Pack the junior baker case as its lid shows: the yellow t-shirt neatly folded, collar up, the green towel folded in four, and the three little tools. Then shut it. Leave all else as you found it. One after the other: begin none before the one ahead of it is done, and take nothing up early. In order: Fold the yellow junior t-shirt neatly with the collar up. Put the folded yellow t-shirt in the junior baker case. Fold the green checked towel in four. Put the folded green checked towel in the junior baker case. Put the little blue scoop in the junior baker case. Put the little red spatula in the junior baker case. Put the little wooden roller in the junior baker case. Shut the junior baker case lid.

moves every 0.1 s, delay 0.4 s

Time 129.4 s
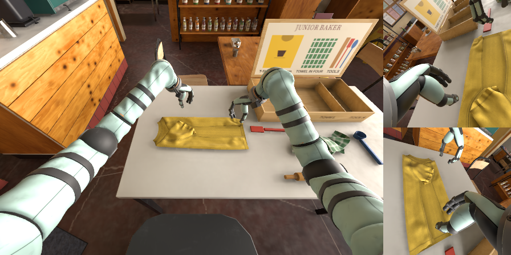C554 R546615345501596473438522575030t512518605i518560605m504561605e590599281 L494616367499600490433492426030t512482604i518439605m503440605e438586296 E500546

R481492490505483502500e490501503 L514492497501515499500
R482493490504484502500e491500504 L514492497501515499500
R483494490504485502500 L513493496501514500500
R483494491504486501500 L513494496501513500500
R484494492504487501500 L512493496501512499500
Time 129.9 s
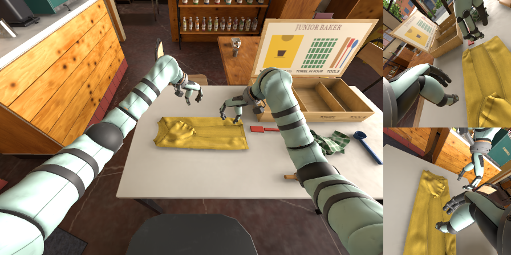C554 R537611340500599483416510554030t512518605i518560605m504561605e587601281 L503612366500600496414498449030t512482604i518439605m503440605e443582298 E500546

R486495493504487501500 L510494496501512499500
R487496493503488501500 L509495497501511500500
R488496493502490501500 L509495497501509500500
R489496494502492501500 L507496497501508500500
R490497495503492501500e490502501 L506497496501507500500
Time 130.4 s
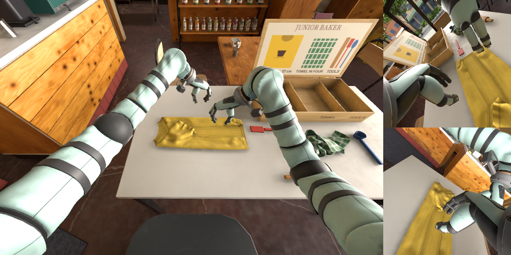C554 R527608336501600492404504529030t512518605i518560605m504561605e583601282 L511609365500600498403499474030t512482604i518439605m503440605e452576300 E500546

R492498495502493501500 L505497497501506500500
R493498495502494501500 L504496497501506500500
R493498496502494501500 L504497496500505499500
R494498497501495500500 L504497497500504499500
R496498498 L502497497501503500500
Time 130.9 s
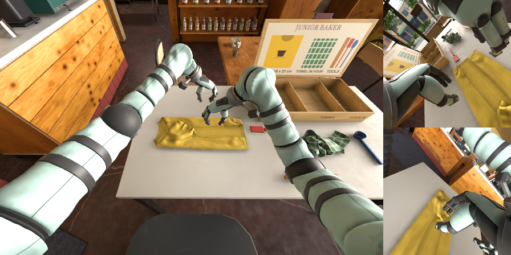C554 R521607333501600498401501510030t512518605i518560605m504561605e579601284 L516608364500600499400500491030t512482604i518439605m503440605e459569301 E500546

R498498498
L498498497
hold
hold
hold
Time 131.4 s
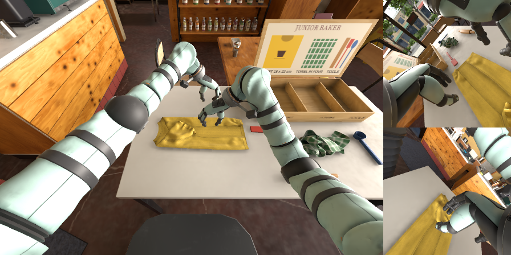C554 R518607332500600500400500501030t512518605i518560605m504561605e577601284 L518607364501600500400501500030t512482604i518439605m503440605e464563301 E500546

hold
L498498496
hold
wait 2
B500499500
B500492500
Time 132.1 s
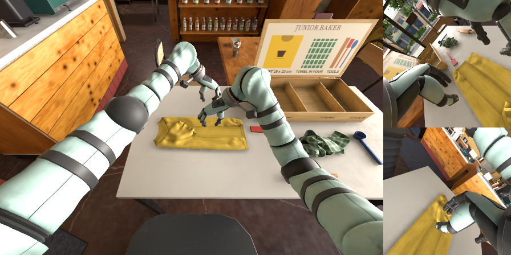C554 R518607331500600500400500501030t512518605i518560605m504561605e577601284 L518607364500600500400500501030t512482604i518439605m503440605e463564301 E500546

B501478499
B501464498
B501453498
B501446497
B501445497
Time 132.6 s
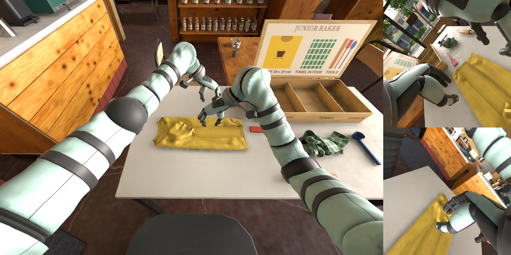C554 R519607331501600500400501501030t512518605i518560605m504561605e578601284 L519607364501600500400501501030t512482604i518439605m503440605e464564301 E500546

B501449497
B501457498
B501469498
B501483499
hold
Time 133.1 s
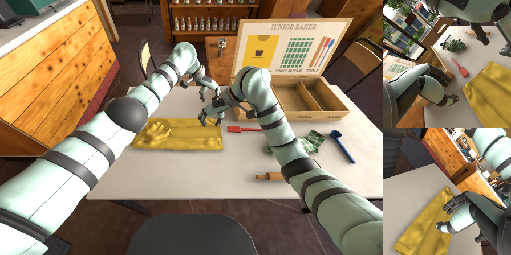C554 R518607331499600500400499501030t512518605i518560605m504561605e573601284 L518607364500600500400500501030t512482604i518439605m503440605e459564301 E500546

hold
hold
hold
hold
hold
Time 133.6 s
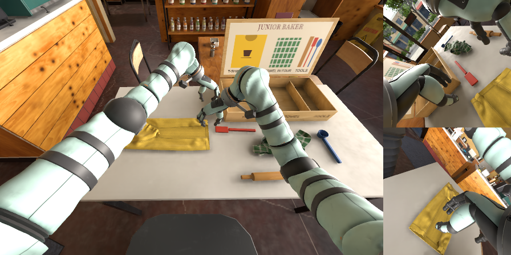C554 R517607331500600500400500501030t512518605i518560605m504561605e576601284 L517607364500600500400500500030t512482604i518439605m503440605e462564301 E500546

hold
hold
R498499499e503498502 L498499497
R499505499e522492507 L499506497e502509501
R500515499e536489513 L499515497e500526503
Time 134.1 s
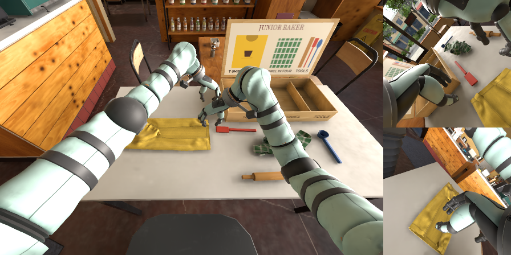C554 R518607331500600500400500501030t512518605i518560605m504561605e577601284 L518607364500600500400500501030t512482604i518439605m503440605e463564301 E500546

R501522500499500500500e536491514 L499522499499500500500e498535504
R501525501e531494514 L499525500e498538505
R500523500e525496513 L499523499e497539505
R499517498e520497513 L498517497e495538505
R499508497501500501500e517495514 L498507497501500500500e494533507
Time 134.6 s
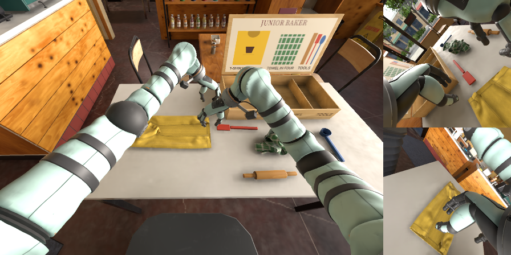C555 R518608330500600500400500501030t512518605i518560605m504561605e586594285 L518608362500600500400500501030t512482604i518439605m503440605e463566300 E500546

R500499498e512490510 L499499497
Re504491504 L499496497
hold
hold
hold
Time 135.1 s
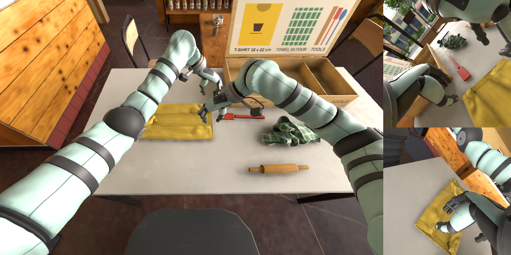C559 R518604321500600500400500501030t512518605i518560605m504561605e600577284 L518604354500600500400500500030t512482604i518439605m503440605e460573294 E500546

R498502500t500502500 L499502500t500499500m500501500
R498505500t501506499i500498500m500499500 L499504500t501495499i500503499m500502499
R498507499t500502500i500499500 L498506499t500499500i500502500m500501500
R498507499t500504499i500498500 L498507498t500497500m500501500
R498509499t500498500i500500501 L498509498t500494499i500503500m500502500
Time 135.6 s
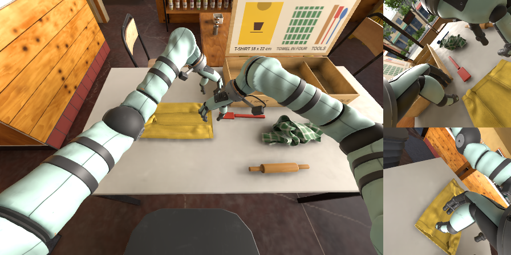C558 R518603322500600500400500501030t512518605i518560605m504561605e601575286 L518604354500600500400500501030t512482604i518439605m503440605e460574295 E500546

R498512500i500500501 L497511499t500501500i500499500m501500500
R498514500501499499500i500501500 L497514499501499500500i500499500m500499500
R497515500i500500499 L498516499t500504501
R497516500 L498516499
R498517499 L498516499
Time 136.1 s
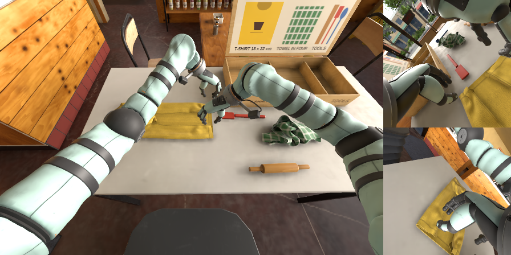C558 R518609322500600500400500501026t513521604i518559606m504560605e600578285 L518609354500600500400500501022t513477604i518443605m503442605e460575294 E500546

R499517499500499500500 L498516499
R499516499 L498516498500499500500
R499514499 L499514498
R499512499 L499512498
R499511499 L499510498
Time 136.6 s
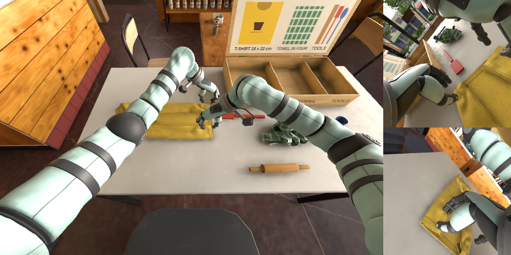C558 R517618322500600500400500500028t513519604i518559605m504560605e599583283 L517618355500600500400500500027t513481605i518441605m503441605e460578293 E500546

R500509499 L499508497
R500506499 L499505498
R499504499t500503500i500499500 L499504498
R499502499t501507499i500496500m500498500
Rt501508498i500495499
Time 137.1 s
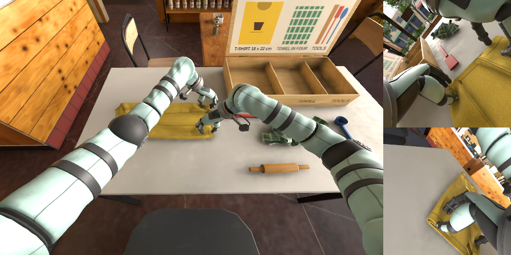C558 R517626322500600500400500499028t513519604i518559605m504560605e597587281 L517626355500600500400500499027t513481605i518441605m503441605e462579292 E500546

Rt500506499m500498500 L498501498
Rt500502500i500498500
Rt500499501 L498500498
Rt500498501i500500501
Lm501499501
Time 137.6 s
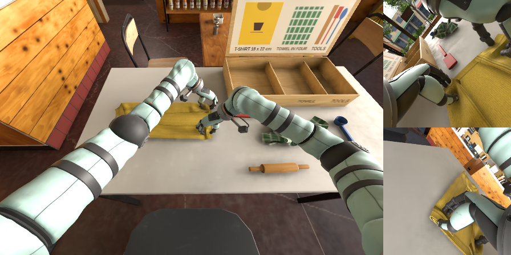C558 R517628323500600500400500499019t514526603i518556605m504558605e597588281 L517628355500600500400500499027t512481605i518441605m503441605e462579292 E500546

Rt499498500
Rm500499501
hold
R500501499t500499501m500499500
L499501498
Lm499499500
hold
Rm500499500
L498500498m500499501
hold
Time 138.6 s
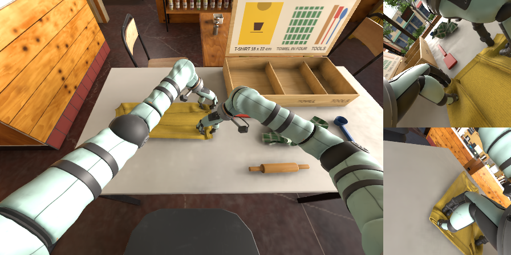C558 R517628323500600500400500499019t513524604i518555605m504556605e597589281 L517628355500600500400500499027t513481605i518441605m504441605e462579292 E500546

hold
L499501498
hold
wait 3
Rt500503499i500498499m500498500 Lt500494500i500504500m500505500
Rt501508498i500495499m500497500
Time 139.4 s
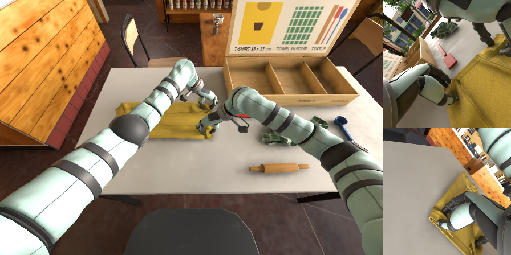C558 R517628323500600500400500499019t513525604i518555605m504556605e597589281 L517628355500600500400500499027t512481605i518441605m503441605e462579292 E500546

Rt501512497i500492498m500495499 Li500504500m500505500
Rt501511497 Lt500495500i500504500m500505500
Rt501508497i499494498m500497499 Lt500495500i500504500m500505500
Ri499495499m500497500 L498500498t500494500i500504500m500505500
Rt500504499m500498500 Lt500494499i500505500m500505500
Ri500496499 L498501498t500493499i500505500m500505500
R500501499t501505499i500495499m500498500 Lt500493500i500505500m500505500
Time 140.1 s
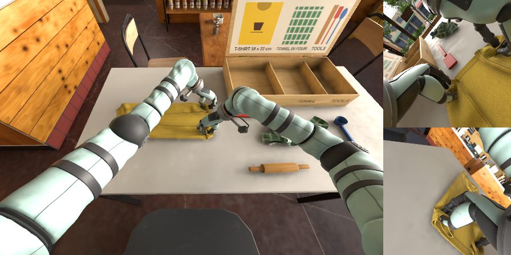C558 R517628323500600500400500499003t513535602i518549604m504551604e597589281 L517628355500600500400500499016t512476605i518446605m503448605e462579292 E500546

Lt501495500i500506500m500506500
Rt501506498m500497499 Lt501499499i500507499m500506499
Ri500494498 Li500508499m500507499
Li499507499m500507499
Li499507498
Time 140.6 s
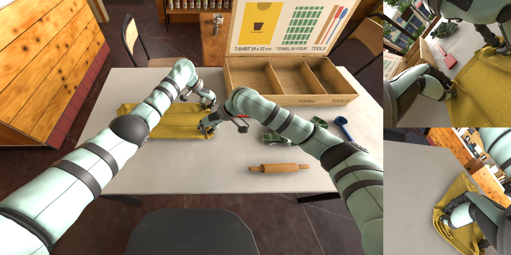C558 R517628323500600500400500499001t513535602i517548604m504550604e597589281 L517627355500600500400500499007t512472606i518451606m503454606e462579292 E500546

Lt501492499i499504499m500502499
L498501498t501486497i499506498m501503498
Lt502480494i499509496m501504497
Lt502480494i499511496m501506497
hold
hold
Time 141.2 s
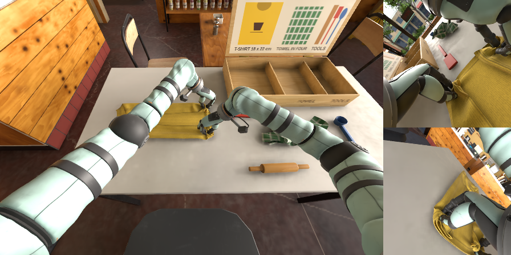C558 R517628323500600500400500499000t513535602i517547604m503549604e597589281 L517627355500600500400500499004t512476605i518458606m503460606e462579292 E500546

hold
Lt502480494m500507497
hold
hold
Li498511495m501507496
Lt502479493
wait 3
R500500500 L498500498
R500498500500500499500 L498498498
R500496499 L498497498500500499500
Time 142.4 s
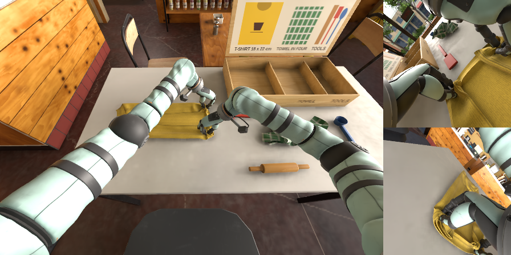C558 R517628323500600500400500499000t513535602i518547604m503548604e597589281 L517627355500600500400500499002t513474606i521459605m504459606e462579292 E500546

R499494499500500498500 L497495498
R498492499500500498500m500498500 L497492497500500499500
R497490499500500498500 L496490497
R496489499500500498500t501507498 L495489498500500498500
R496488499500500497500 L495488498
R495487499500500497500 L494487498499500498500
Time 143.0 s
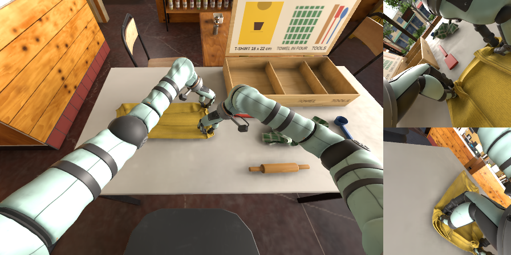C558 R516627322502600500400502499000t513535602i518547604m503548604e597587281 L517626355501600500400501499001t512474606i521459605m504459606e461580292 E500546

R494486499500500497500t501507497m500498499 L493487498499500498500
R493486499500500496500i500493497 L492487498500500497500m500508496
R492486499500500496500 L492486498500500497500
R491487499500500497500i499493498 L491487499500500498500
R492488499500500497500 L491489499500500498500
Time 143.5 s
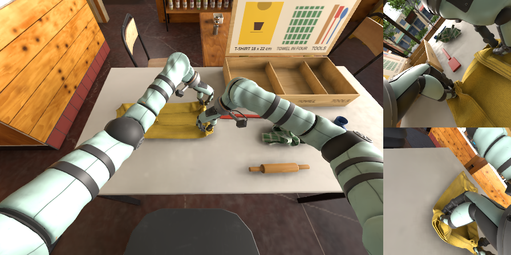C558 R515621322507600500400507499000t514536603i518548604m503547604e595583285 L515620355504600500400504499001t512473606i521459605m504459606e458581292 E500546

R493490499 L493491498
R493491499500500498500 L494491499500500499500
R495492499 L494492499500500498500
R496493499500500499500t501508497 L495494499
hold
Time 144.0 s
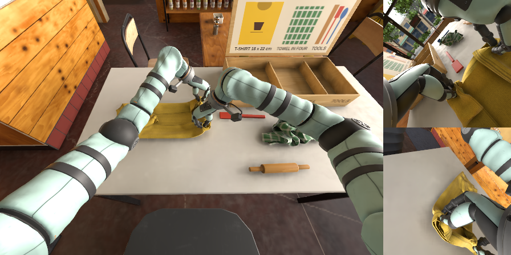C558 R511614322513599500401513499000t513535602i517547605m503547604e592577290 L511614355508600500400508499001t512473606i521459605m504459607e454583292 E500546

hold
L500498498
hold
hold
hold
